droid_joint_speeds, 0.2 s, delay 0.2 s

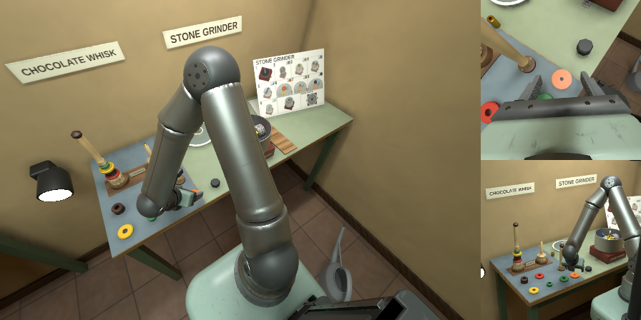R joints 14 39 51 139 -90 68 -19, 407 65 55, 39 -49 -78, -78 -62 0, 78. Torso joints 494. Camera -4 108 700, 52 -35 -78, -55 -83 0

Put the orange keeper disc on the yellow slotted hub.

[-0.08, 0.21, -0.19, -0.02, -0.24, 0.02, 0.17, 0.29, 0.000]
